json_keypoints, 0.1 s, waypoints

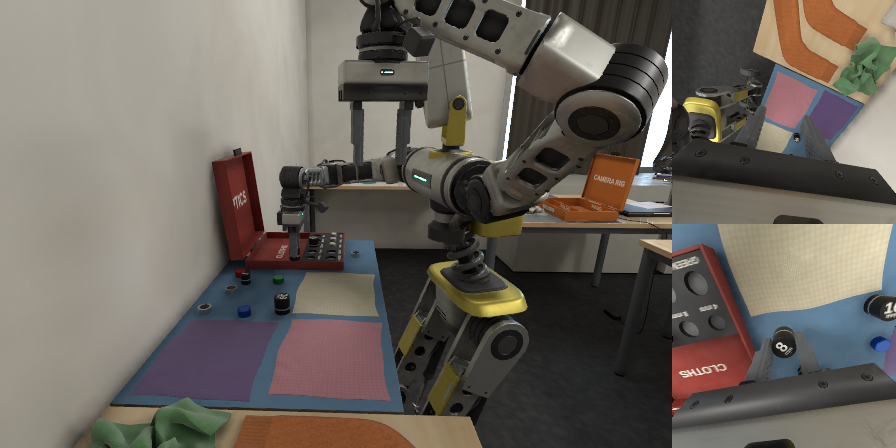R 413 -158 98, 1 0 -100, 20 98 0, 31. L 314 337 412, 0 0 -100, 100 -2 0, 50. Base. Camera 461 841 466, -16 -95 -28, -99 17 0
{"right": {"points": [412.1, -157.4, 217.9, 408.1, -182.4, 97.9, 418.2, -132.9, 97.9]}, "left": {"points": [314.5, 336.9, 531.8, 349.2, 335.8, 411.7, 279.6, 337.5, 411.8]}, "base": [0.0, 0.0, 0.000]}

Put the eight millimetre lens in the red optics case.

{"right": {"points": [381.0, -235.2, 217.2, 376.9, -257.8, 97.3, 385.9, -213.8, 97.2]}, "left": {"points": [313.8, 336.8, 531.5, 349.1, 335.6, 411.7, 279.6, 337.5, 411.4]}, "base": [-0.1, 0.0, 0.000]}
